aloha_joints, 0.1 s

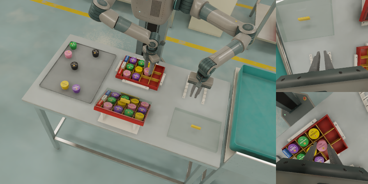R joints 103 -2 -107 100 -80 71 140, 482 130 58, 0 0 -100, 68 74 0, 46. L joints 107 62 -110 97 -83 84 35, 595 447 102, 0 0 -100, 2 -100 0, 17. Torso joints 638. Base. Camera 1521 318 1277, -57 -13 -81, -33 94 8
[1.874, 1.080, -1.916, 1.692, -1.442, 1.473, 0.606, 0.13, 1.801, -0.029, -1.862, 1.741, -1.388, 1.241, 2.450, 0.36, 0.638, 0.000, 0.000, 0.000]

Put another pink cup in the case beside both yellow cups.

[1.874, 1.080, -1.916, 1.692, -1.442, 1.474, 0.606, 0.13, 1.780, -0.034, -1.881, 1.742, -1.414, 1.223, 2.460, 0.35, 0.638, 0.000, 0.000, 0.000]
